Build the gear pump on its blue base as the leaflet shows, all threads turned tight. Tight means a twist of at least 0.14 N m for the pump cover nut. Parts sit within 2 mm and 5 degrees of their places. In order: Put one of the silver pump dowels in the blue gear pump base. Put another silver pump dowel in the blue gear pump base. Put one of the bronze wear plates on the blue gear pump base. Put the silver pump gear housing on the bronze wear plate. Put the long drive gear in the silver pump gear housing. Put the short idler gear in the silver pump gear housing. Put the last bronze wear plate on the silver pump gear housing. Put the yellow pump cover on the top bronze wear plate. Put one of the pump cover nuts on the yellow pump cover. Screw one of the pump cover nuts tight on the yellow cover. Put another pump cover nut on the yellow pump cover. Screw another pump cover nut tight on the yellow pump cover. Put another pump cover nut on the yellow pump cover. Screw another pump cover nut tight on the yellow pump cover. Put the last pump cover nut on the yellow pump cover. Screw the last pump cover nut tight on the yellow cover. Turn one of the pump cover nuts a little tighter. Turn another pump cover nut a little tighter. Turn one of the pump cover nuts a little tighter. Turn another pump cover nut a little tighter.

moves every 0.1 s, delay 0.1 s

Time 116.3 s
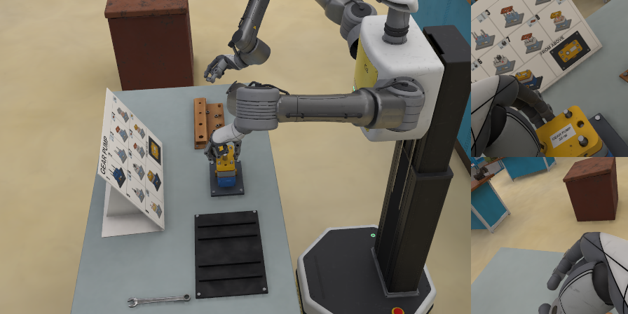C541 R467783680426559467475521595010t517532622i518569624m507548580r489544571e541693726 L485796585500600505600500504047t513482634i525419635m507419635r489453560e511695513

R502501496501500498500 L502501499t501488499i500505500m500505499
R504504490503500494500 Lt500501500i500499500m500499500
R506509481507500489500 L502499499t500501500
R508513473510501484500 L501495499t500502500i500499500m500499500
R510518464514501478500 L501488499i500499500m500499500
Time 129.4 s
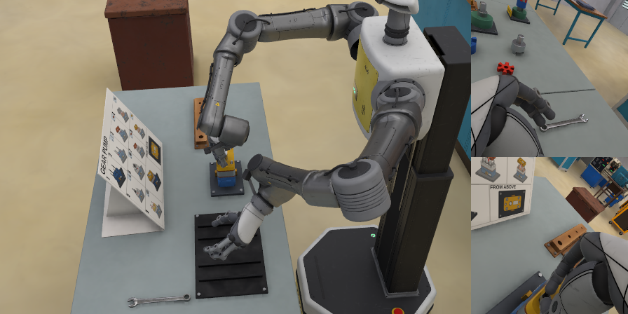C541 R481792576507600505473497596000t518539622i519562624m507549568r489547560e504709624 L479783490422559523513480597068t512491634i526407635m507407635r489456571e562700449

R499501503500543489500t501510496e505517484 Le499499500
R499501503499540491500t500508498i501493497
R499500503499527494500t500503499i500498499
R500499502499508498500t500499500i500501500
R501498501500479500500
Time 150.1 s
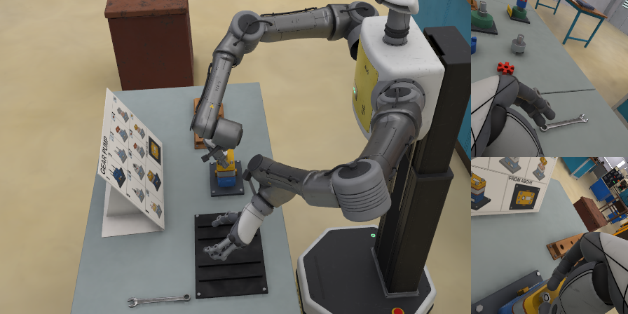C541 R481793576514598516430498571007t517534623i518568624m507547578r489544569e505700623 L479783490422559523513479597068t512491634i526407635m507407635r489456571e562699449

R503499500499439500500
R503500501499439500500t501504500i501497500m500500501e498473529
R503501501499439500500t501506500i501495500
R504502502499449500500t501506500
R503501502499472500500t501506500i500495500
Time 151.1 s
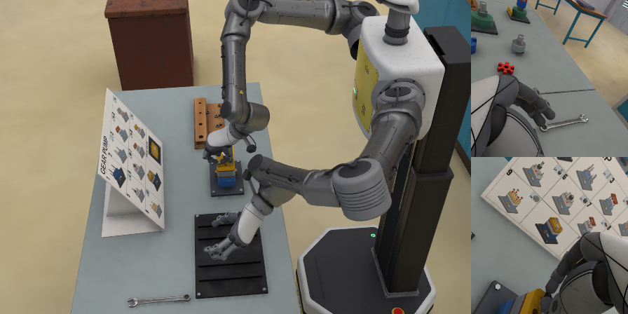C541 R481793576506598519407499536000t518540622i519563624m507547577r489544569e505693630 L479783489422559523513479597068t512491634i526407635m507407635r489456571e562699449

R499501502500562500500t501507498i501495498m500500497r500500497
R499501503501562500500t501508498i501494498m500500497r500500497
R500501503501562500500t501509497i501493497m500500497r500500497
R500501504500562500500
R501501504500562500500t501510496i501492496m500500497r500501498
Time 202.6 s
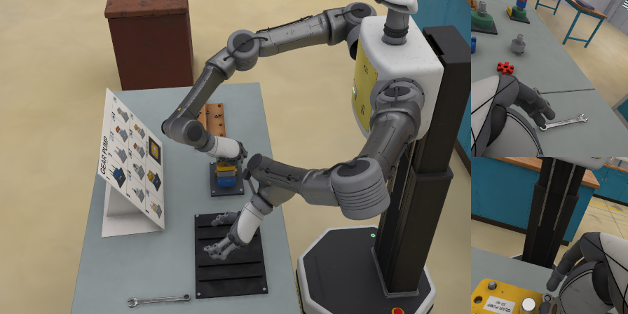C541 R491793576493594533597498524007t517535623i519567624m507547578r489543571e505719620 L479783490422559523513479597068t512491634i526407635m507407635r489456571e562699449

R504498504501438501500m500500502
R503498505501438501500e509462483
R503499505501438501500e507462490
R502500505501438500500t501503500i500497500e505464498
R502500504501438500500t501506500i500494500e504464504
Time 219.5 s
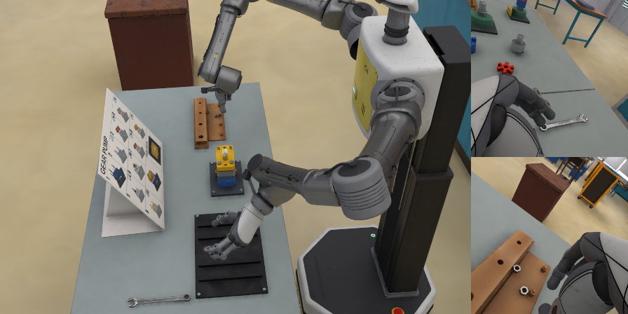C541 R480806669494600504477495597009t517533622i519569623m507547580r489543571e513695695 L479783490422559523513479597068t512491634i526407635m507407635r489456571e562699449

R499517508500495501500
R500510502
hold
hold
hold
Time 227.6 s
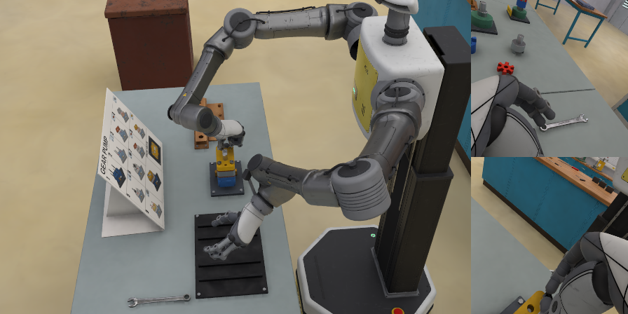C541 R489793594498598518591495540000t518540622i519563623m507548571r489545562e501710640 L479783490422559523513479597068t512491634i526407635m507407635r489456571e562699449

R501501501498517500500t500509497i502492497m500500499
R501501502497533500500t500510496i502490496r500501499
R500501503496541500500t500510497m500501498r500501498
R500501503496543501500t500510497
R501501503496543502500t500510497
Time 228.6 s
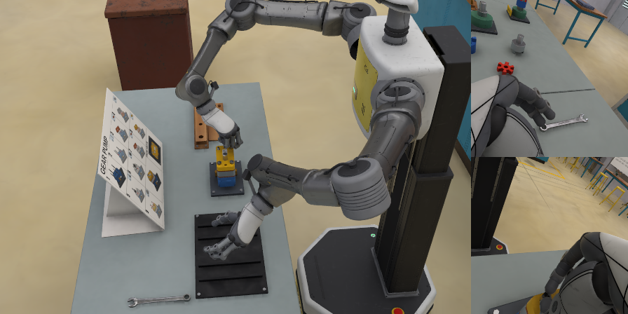C541 R489793595506600504564499423000t518539622i519562623m507549568r489546561e504712679 L479783490422559523513479597068t512491634i526407635m507407635r489456571e562699449

R502499502498527501500t500503499i500498499
R502498501499508500500t500500499i500501500
R502498501499479500500t500499500
R502497500499454500500t500499500i500502500
R501498499500441500500t500498500i500502500
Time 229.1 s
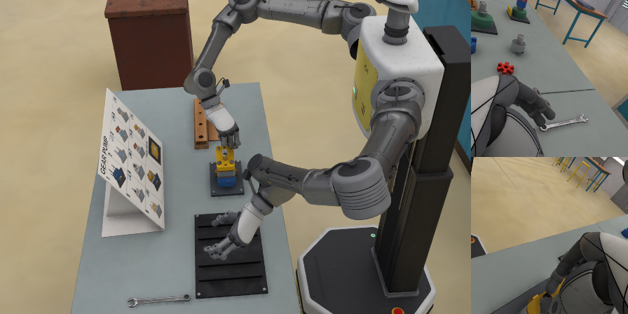C541 R489792595504600502577498436002t518538622i519564623m507549568r489546561e504713679 L479783490422559523513479597068t512491634i526407635m507407635r489456571e562699449

R501498499501438500500t499496500i500503500m500500501r500500501
R502499500501438500500m500499505r500498504
R502498500501438500500m500498508r500497507
R503499501501437500500i499501500m500498508r500498507e500490441
R502500501502437501500t500501500i499499500m499500508r500499507
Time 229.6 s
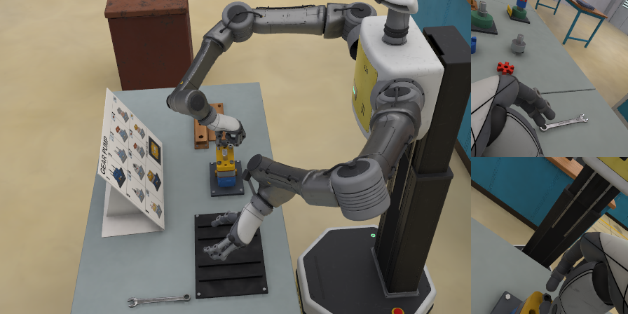C541 R490792595500600504592498540006t517535622i519567623m507546576r489543568e500712651 L479783490422559523513479597068t512491634i526407635m507407635r489456571e562699449

R502501501501438501500t501505500i500496500r500500504
R501502501501442501500
R501500502501463501500t501505500i501495500
R501499502502490501500t500501500i500499500
R500500502501522501500t500503499i500496498m500500499r500500499
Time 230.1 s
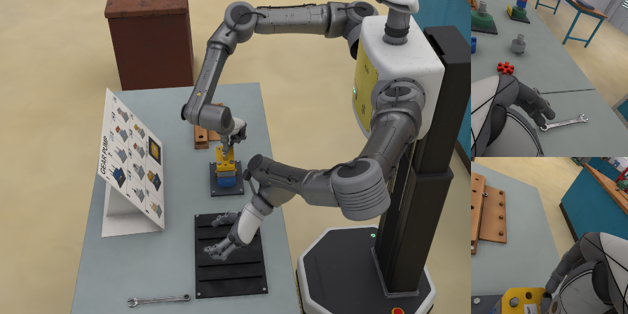C541 R490793594496600504553498585000t518539622i519563624m506547580r489543571e501705640 L479783490422559523513479597068t512491634i526407635m507407635r489456571e562699449

R500501501500546500500t500504498i500496497m500500497r500501497
R499500502500559500500t501505498i501495498m500500496r500500497e496522526
R500500502500561500500r500500497
R500500502499561500500m500500497r500501497
R500500502499562500500t500505499r500501498
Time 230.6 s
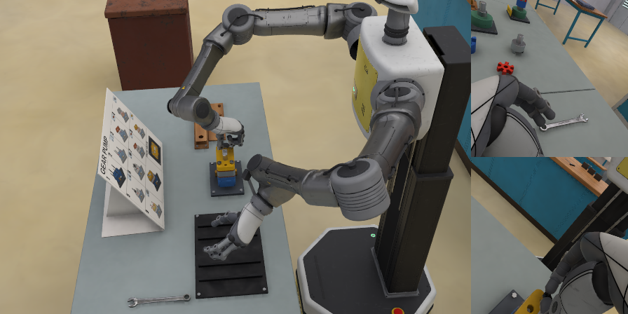C541 R489793594501600506600499510000t518539622i519563623m507547576r489544567e500713654 L479783490422559523513479597068t512491634i526407635m507407635r489456571e562699449

R500501503499561500500m500500498e503505556
R501501503499561500500
R501501503499561500500
R501500502498558500500t500504499i500497499
R501499502498539499500t500501500i500499500
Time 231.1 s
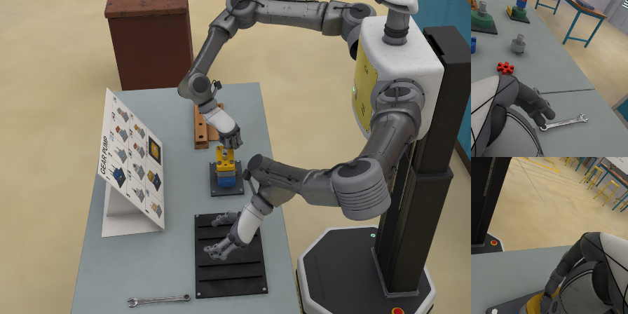C541 R489793595505600502550500413000t518539622i519562623m507547574r489545566e505712682 L479783490422559523513479597068t512491634i526407635m507407635r489456571e562699449

R502498502498517499500t500499500i500501500
R502498501499504500500
Rt500499500i500502500
Rt499497500i499504500m500500502r500500502
R501499501m500499503r500499503
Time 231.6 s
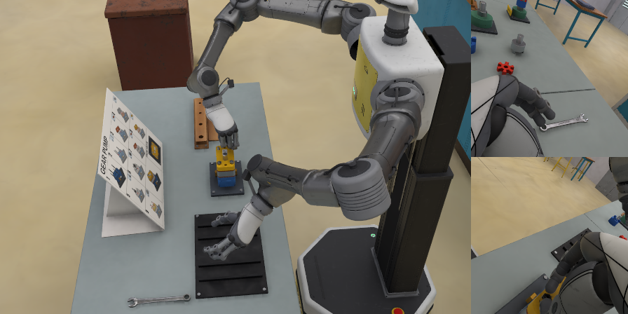C541 R489792595506600501543499410002t518538622i519565624m507547574r489544566e507711686 L479783490422559523513479597068t512491634i526407635m507407635r489456571e562699449

Rm500499504r500499504
Rt500498500m500500502
Rm500500502r500500502
Rm500501502
Rr500500501
Rm500501502
hold
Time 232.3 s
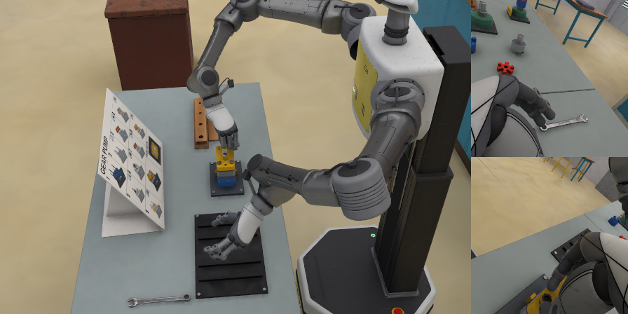C541 R489792595505600501543498410007t517534622i518567624m507547580r489544571e507711686 L479783490422559523513479597068t512491634i526407635m507407635r489456571e562699449

R501499501500496500500
R501499501500476500500
R501498501500453500500
R501498499500441500500
R501498498501438500500
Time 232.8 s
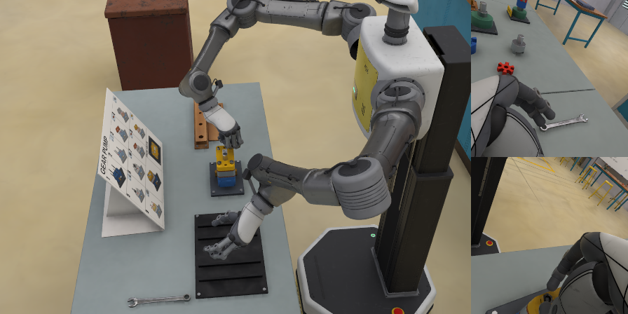C541 R489792595504600503589498455007t517534622i518567624m507547580r489544571e503714673 L479783490422559523513479597068t512491634i526407635m507407635r489456571e562699449

R502499499501438500500
R503499501501438500500e497491438
R503499501501438501500
R502500501502438501500t500501500i500499500
R502501501502438501500t501505500i501495500
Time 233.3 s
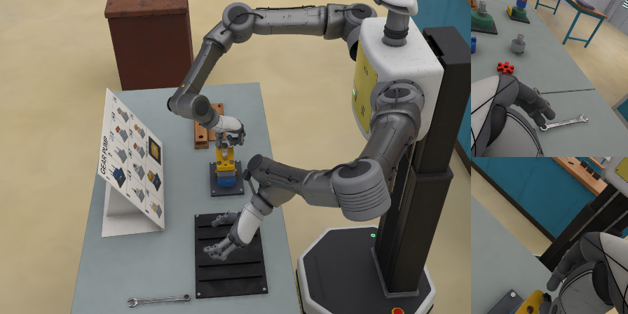C541 R489792594499600504587499550007t517534622i518567624m507547580r489544571e500710647 L479783490422559523513479597068t512491634i526407635m507407635r489456571e562699449

R502502502502442501500
R501501502501463501500t501505500i501495500
R501500502501490500500t500501500i499500500
R500500502501523500500t500503499i500497498m500500499
R500500501500547500500t500504498i500495497m500500497r500500497
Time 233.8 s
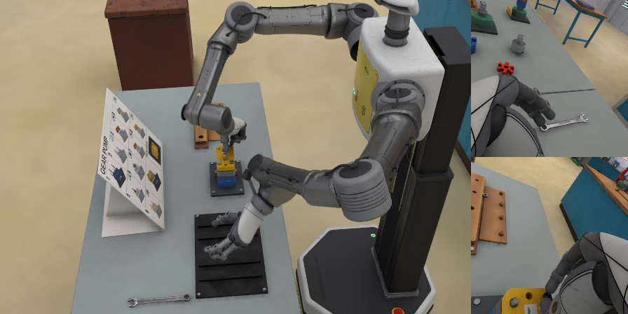C541 R490793594497600505567498574000t518539622i519563623m507547580r489544571e501706640 L479783490422559523513479597068t512491634i526407635m507407635r489456571e562699449

R500500501500558500500t500505498i501495498m500500496
R500500502500560500500t500504499r500500497
R500500502500561500500t500504499m500500497r500501497e497514543
R500501502499562500500t500504499
R500501502499562500500m500500498
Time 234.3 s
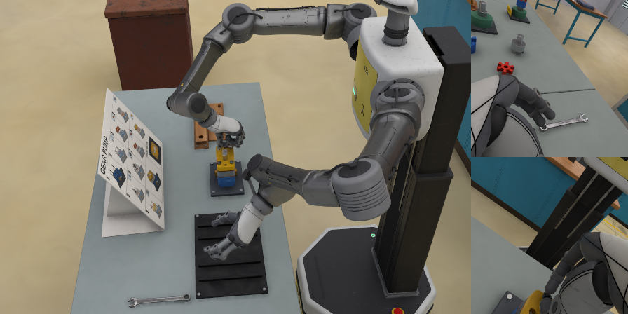C541 R489793594502600506599499488000t518539622i519563623m507547575r489544566e501714660 L479783490422559523513479597068t512491634i526407635m507407635r489456571e562699449

R501501503499561500500t500505498r500500499
R501501503499561500500
R501500502499558500500t500504499i500497499m500500499e513493554
R501499502498538500500t500502500i500499500m500500499 Le499502500
R501498502498513500500t500499500i500501500m500500501r500500501e504497512
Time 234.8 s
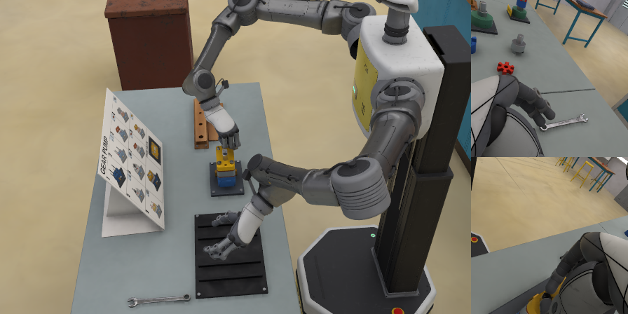C541 R489793595505600502545499411000t518538622i519563623m507547573r489544565e506712685 L479783490422559523513479597068t512491634i526407635m507407635r489456571e562699449

R502498501499480499500m500500501
R501497500499454500500i500501500
R501499499500441500500t500498500i500502500m500500501r500500501
R501498499500438500500t499497500i499503500m500500502r500499503
R503498499501438500500m500500502r500499504
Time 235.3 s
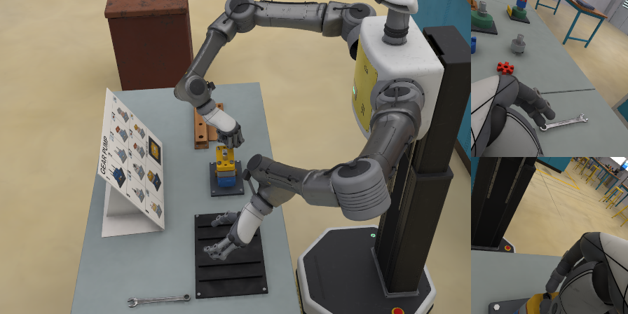C541 R489792595503600503597498475005t517536622i519566623m507547576r489544568e502714668 L479783490422559523513479597068t512491634i526407635m507407635r489456571e562699449

R503499500501438500500m500500502
R503499501502438501500m500500502r500500502
R502500501502437501500t500501500i500499500m500500504e503483449
R502502501501438501500t501504501i501496501r500500501
R502502501501442501500
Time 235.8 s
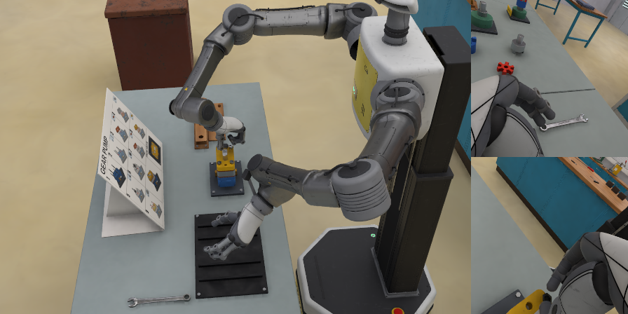C541 R490793594498600503567499574003t517537622i519565624m507547580r489543571e501708643 L479783490422559523513479597068t512491634i526407635m507407635r489456571e562699449

R501501502501463501500t501504500i501495500
R501499502502490500500t500501499i500499499
R500500502501522500500t500504498i500495497m500500499r500500499
R500501501500546500500t500506498m500500497r500500497
R500501501500558500500t500505499m500500496
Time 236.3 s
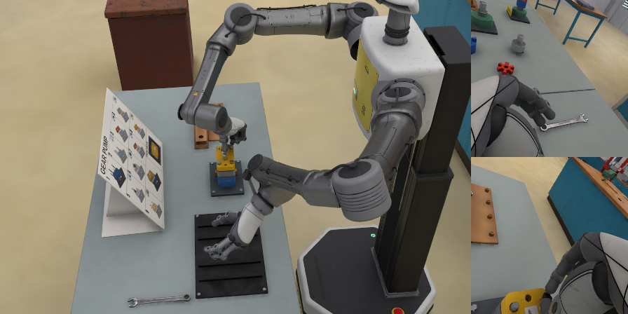C541 R490793594498600505581498559000t518539622i519563623m507547578r489543569e501709643 L479783490422559523513479597068t512491634i526407635m507407635r489456571e562699449

R500501501500561500500r500500497
R500501502500561500500m500500497r500501497e498515542
R500501502499561500500
R500501502499562500500
R500501502499562500500
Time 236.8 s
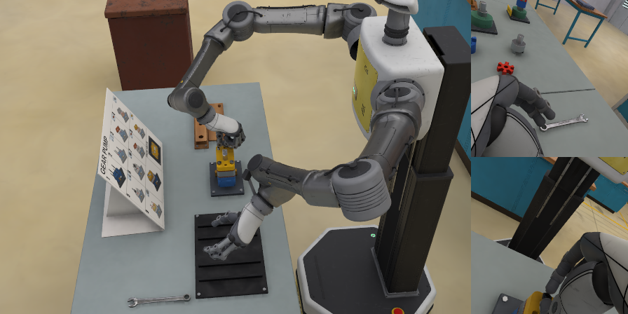C541 R489793594503600505590499457000t518538622i519562623m507547575r489544566e501715666 L479783490422559523513479597068t512491634i526407635m507407635r489456571e562699449

R501501503499561500500
R501501503499557500500t500504499i500497500m500500499
R502499502499538500500t500501500i500499500
R502498502498517500500t500499500i500501500m500500501
Rm500500501
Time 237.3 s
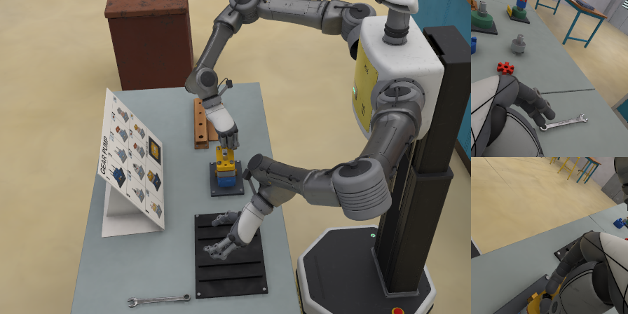C541 R489793595505600502544499410000t518538623i519562623m507547574r489544566e507712686 L479783490422559523513479597068t512491634i526407635m507407635r489456571e562700449

R501499501499501500500t500499500i500502500
Rt499497500i499503501m500500502r500500502
R501499501r500499504
R501499501500496500500i500502501m500499503r500499504
R501498500500476500500i500501500m499500502
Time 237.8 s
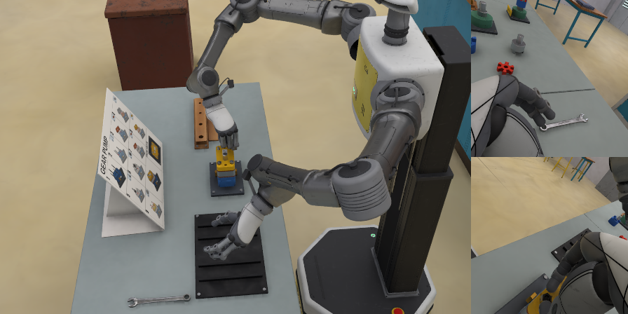C541 R489793595506600501545498411005t517535622i518566624m507547577r489544570e507713686 L479783490422559523513479597068t512491634i526407635m507407635r489456571e562699449

R501498500500453500500i500501500m499500502r500500502e487508455
R501499499500441500500m500500502
R502499499500438500500m500500502
R502499500501438500500
R503498501502438501500
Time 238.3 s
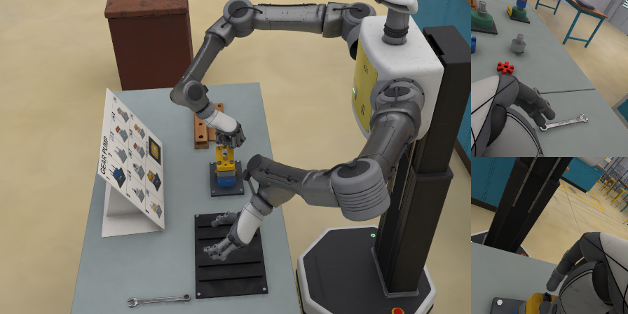C541 R489793595503600503599498486006t517535622i518567624m507547580r489544571e501715662 L479783490422559523513479597068t512491634i526407635m507407635r489456571e562699449

R502499501502438501500
R502500501501438501500t500502500i500498500
R502501501501438500500t501505500i500495500e504482459
R502501501502442501500t501505500
R501500501502463501500t501505500i501495500
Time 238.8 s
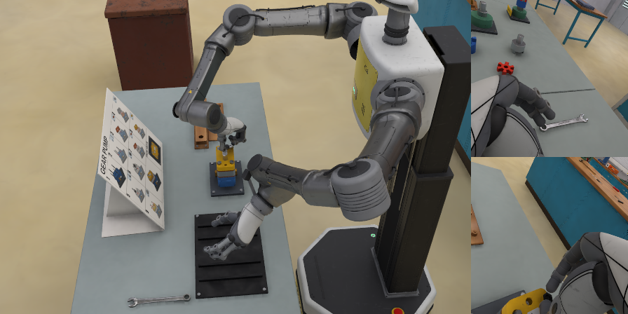C541 R490793595497600503559499581001t518538623i519564624m507547580r489544571e501707641 L479783490422559523513479597068t512491634i526407635m507407635r489456571e562699449

R501500501501490501500t500501499i500499499
R500500502500522500500t500505498i501495497m500500499r500500499
R500500502500546500500i501494497m500500497r500500497
R500500502500558500500i501495498
R500501502500561500500t500505499m500500497r500500497
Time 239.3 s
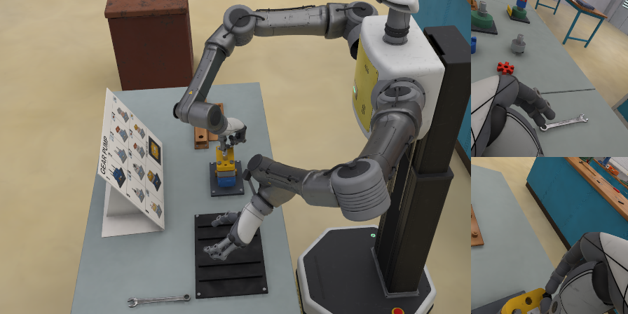C541 R489793594499600506591499541000t518539622i519562623m507547577r489544569e500711646 L479783490422559523513479597068t512491634i526407635m507407635r489456571e562699449

R500501502500561500500t500506498m500500497r500500497e499515542
R500501502500561500500t501507498i501495498m500500497r500500497
R500501502499561500500i501494498m500500497r500500497
R501501502499562500500t501508497i501493497m500500497r500501497
R501501502499562500500
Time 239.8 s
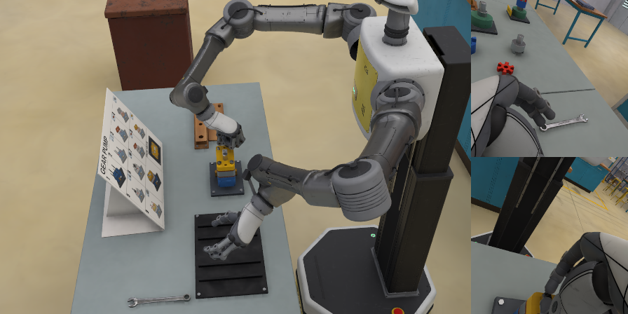C541 R489793595504600505585500447000t518539622i520562623m507547573r489544564e502715672 L479783490422559523513479597068t512491634i526407635m507407635r489456571e562699449

R501500502499557500500t500506498i500495498m500500498
R501499502498538500500t500502500i500498500m500500501r500499501
R502498502498513500500t500500501i500501500
R501498501499480500500t500499500e494504484
R501498500500454500500i500502500
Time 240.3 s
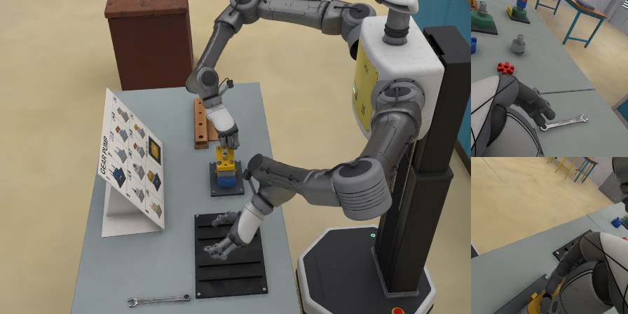C541 R489793595505600502562499422000t518539622i519563623m507547573r489543564e506713684 L479782490422559523513479597068t512491634i526407635m507407635r489456571e562699449

R501498499500441500500t500497499i500502500m500500502r500500501
R502499499500438499500t499496500i499503500m500500504r500500504
R502498499501437500500m500500505r500500505
R503498500501438501500m500500504r500500505
R503499501501438501500
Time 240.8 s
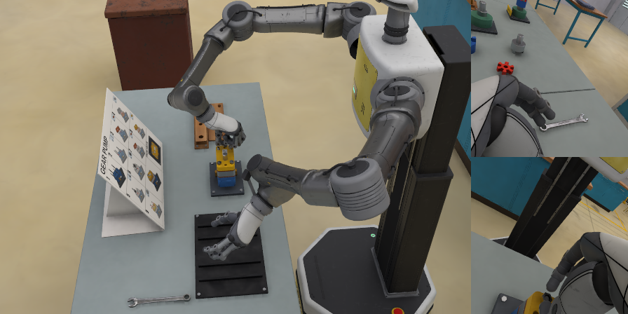C541 R489793595501600504600499508006t517535622i518566623m507546578r489543569e500714657 L479783490422559523513479597068t512491634i526407635m507407635r489456571e562699449

R502500501502438501500t500502500i500499500m500501502r500500502
R501501501502437501500t501505500i501496500
R501501501502441501500i500496500e505480467
R501500501501463500500t501505500i500496500m500500501
R501499501501490500500t500501500i499500500
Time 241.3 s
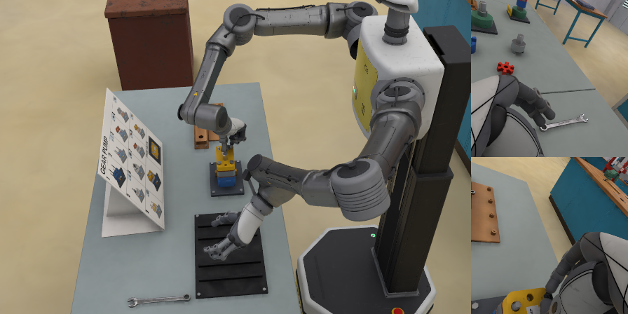C541 R490793594497600503550499586000t518539622i519564624m507547580r489543571e501706640 L479783490422559523513479597068t512491634i526407635m507407635r489456571e562700449

R501499502501522501500t500503498i501496498m500500499r500500499
R501501501500546501500t500504498i501495498m500500497r500500497
R500501501500559500500t500505498m500500496
R499501502500561500500t500505499m500500497r500500497e496519534
R500501502500561500500t500505499m500500497r500501497
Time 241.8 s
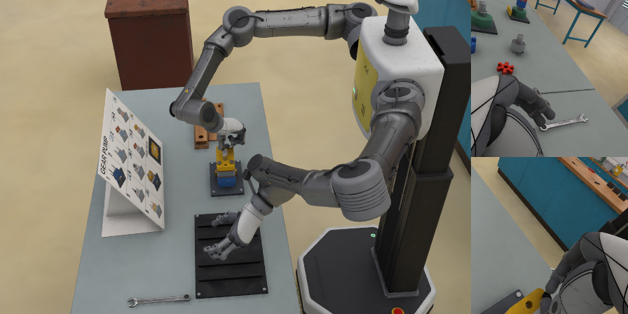C541 R490793594500600506595498530000t518539622i519563623m507547576r489543568e500713650 L479783490422559523513479597068t512491634i526407635m507407635r489456571e562699449

R500501502499561500500t500505499
R500501503499561500500m500500498
R500501503499562500500
R501501503499561500500e511499559
R501501503498557500500t500504499i500497499
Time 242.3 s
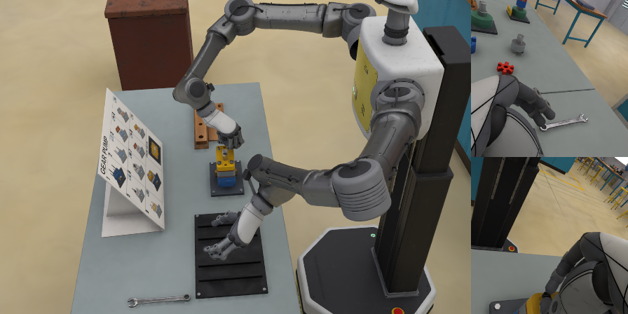C541 R489793594504600504572500430000t518539622i519563623m507547574r489544566e504715678 L479783490422559523513479597068t512491634i526407635m507407635r489456571e562699449

R502499502498538500500t500501500i500499500
R502498502499517500500t500499500i500501500
R502499501499505500500
R501499500t500498500i500501500
Rt499496500i499504500m500500502r500500502
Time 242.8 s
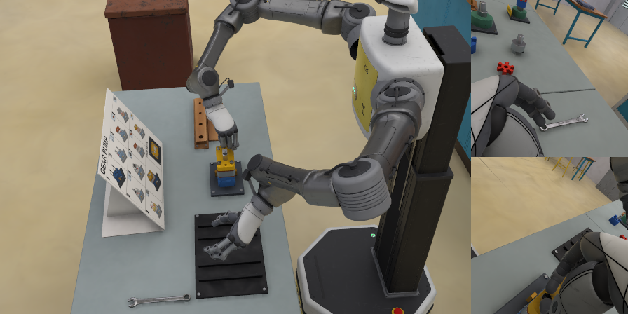C541 R489793595505600501543499410002t518538622i519564623m507547574r489544566e507713687 L479783490422559523513479597068t512491634i526407635m507407635r489456571e562699449

Rr500499503
R501499502500496500500m500500502r500499504
R501499501500475500500m500500502
R501498500500453500500m500500502r500500502
R501498499500441500500m500500502
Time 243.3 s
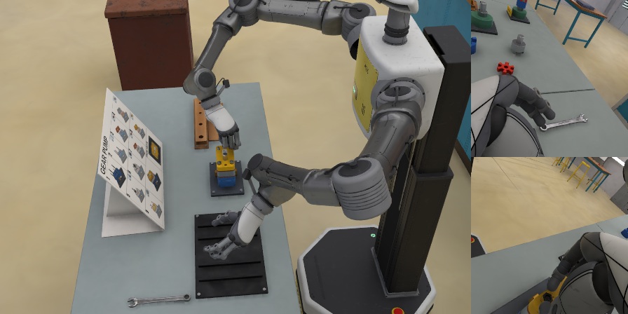C541 R489793595505600502570498429006t517535622i518567623m507547577r489543570e505715680 L479783490422559523513479597068t512491634i526407635m507407635r489456571e562699449

R501499499501438500500m499500502r500500501
R503499499501438500500m499500502
R503498500501438500500m500500502e496492438
R503499501501438501500
R502500501502438501500t500502500i500499500
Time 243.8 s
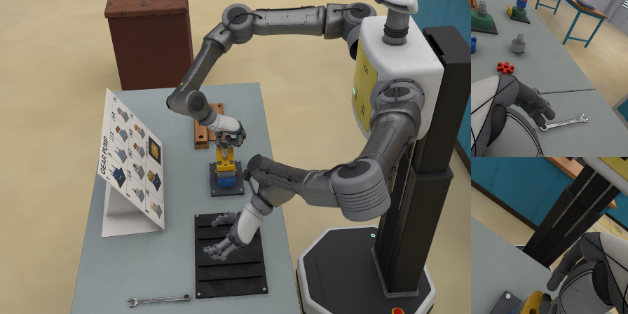C541 R490793595500600504592499540006t517535622i518568623m507547580r489543571e500713652 L479783490422559523513479597068t512491634i526407635m507407635r489456571e562699449

R502501501502438501500t501505500i501495500
R501501502502442501500
R501500501501463501500t501505500i501495500
R501500501501490501500t500500499i500495500
R500500502501522500500t500502499i500498499
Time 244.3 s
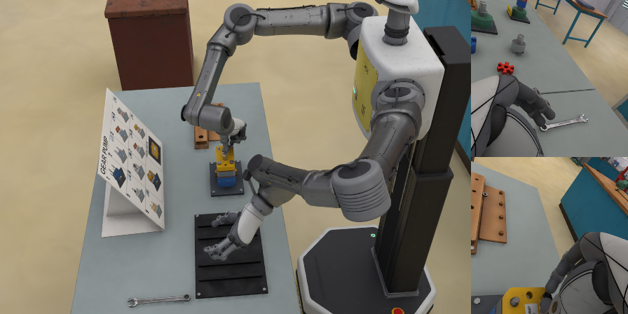C541 R490793594496600504553498585000t518538622i519563624m507547580r489543571e501707640 L479783490422559523513479597068t512491634i526407635m507407635r489456571e562699449

R500501502500546500500t500505498i500496497m500500498r500500498e497519515
R500501501500558500500m500500497r500500497
R500501501500561500500t500505499m500500496r500500497
R500501502500562500500t500504499m500500497r500500497
R500501502499561500500t500504499m500500497r500501498e501512550
